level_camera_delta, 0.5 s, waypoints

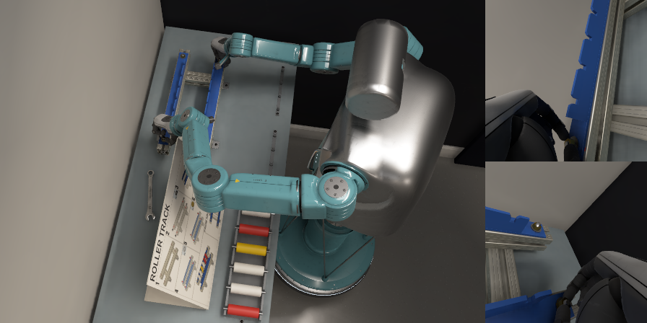R -14 1508 1080, 0 100 -2, -51 2 86, 0, tips 17 35 106, 19 57 107, 6 44 67. L -194 1502 764, -21 95 -23, 75 1 -66, 2, tips 19 -33 107, 19 -57 107, 6 -43 67. Base. Camera 2365, 4 91 42, 100 -4 0

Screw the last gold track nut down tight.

R501500499501569500499t501505497i501495497m500501496 L498500498500500500498t500490494i501507497m500499496 B500500500
